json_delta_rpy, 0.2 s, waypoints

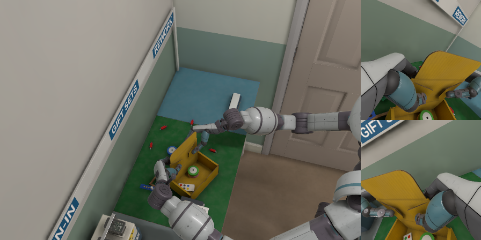R 824 91 163, 12 83 -55, 99 -16 -3, 5, tips 21 45 151, 30 70 153, 6 70 153. L 852 200 168, -30 -77 -56, -94 35 2, 7, tips 22 -46 151, 29 -73 153, 6 -74 153. Camera 378 973 1686, 30 -53 -79, -90 -43 -5

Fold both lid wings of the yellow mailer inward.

{"right": {"position": {"x": -1.1, "y": -6.2, "z": 0.1}, "rotation": {"roll": 0.0, "pitch": 0.0, "yaw": 4.1}, "grip": 0.00, "thumb": {"thumb_x": 1.0, "thumb_y": 11.1, "thumb_z": -3.2}, "index": {"index_x": -0.3, "index_y": -8.3, "index_z": -3.0}, "middle": {"middle_x": 0.2, "middle_y": -2.7, "middle_z": -1.3}}, "left": {"position": {"x": -9.6, "y": -4.8, "z": 0.0}, "rotation": {"roll": -0.4, "pitch": -0.4, "yaw": 4.1}, "grip": 0.00, "thumb": {"thumb_x": 1.0, "thumb_y": -4.6, "thumb_z": -1.0}, "index": {"index_x": 0.0, "index_y": 4.0, "index_z": -1.0}, "middle": {"middle_x": 0.0, "middle_y": 0.7, "middle_z": -0.1}}}
